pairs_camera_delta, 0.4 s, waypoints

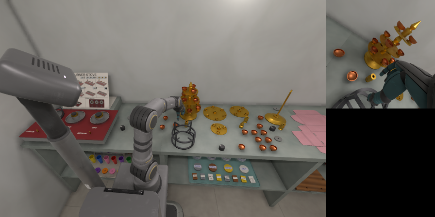R 122 57 1006, 3 80 59, 57 -50 65, 36, tips 12 6 104, 13 72 105, 6 37 63. Base. Camera 1678, -4 -79 -61

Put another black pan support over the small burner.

position x=+59 y=+21 z=-32 rotation rx=+1.8 ry=+9.7 rz=+6.4 grip=-1 thumb thumb_x=+0 thumb_y=+0 thumb_z=+0 index index_x=+0 index_y=+0 index_z=+0 middle middle_x=+0 middle_y=+0 middle_z=+0 | base forward=+0 left=+0 turn_left=+0.0
